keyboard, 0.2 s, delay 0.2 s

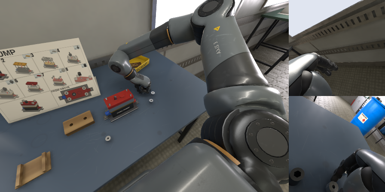R -7 444 435, -1 100 1, 100 1 2, 7, tips 17 29 123, 25 61 124, 6 44 74, -13 41 66. L -620 273 -150, -1 100 0, 97 1 -23, 96, tips 17 13 122, 29 -106 123, 6 -107 125, -18 -107 121. Base. Camera 1285, 0 74 67, 100 0 0

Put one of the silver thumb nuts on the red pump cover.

R> r9 x7 index 0 -1 0 middle 0 0 -1 ring 0 0 -1
